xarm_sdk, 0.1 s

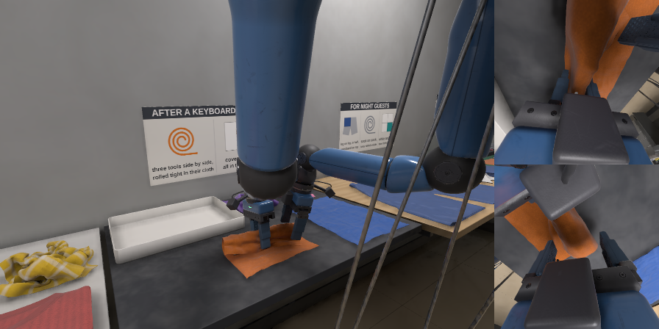R 450 -104 40, 19 14 -97, 93 -34 14, 85. L 456 0 19, -14 0 -99, -99 1 14, 30. Base. Camera -127 381 388, 84 -50 -20, -51 -86 -4
right.set_servo_cartesian([449.6, -104.3, 40.1, 172.0, -11.0, 71.6])
right.set_gripper_position(769)
left.set_servo_cartesian([456.0, -0.4, 18.8, 171.8, 0.2, -90.3])
left.set_gripper_position(274)
base.move(0.0, 0.0, 0.0)

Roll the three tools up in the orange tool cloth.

right.set_servo_cartesian([449.6, -104.4, 34.1, 172.0, -11.1, 71.6])
left.set_servo_cartesian([455.9, -0.5, 18.7, 171.8, 0.1, -90.3])
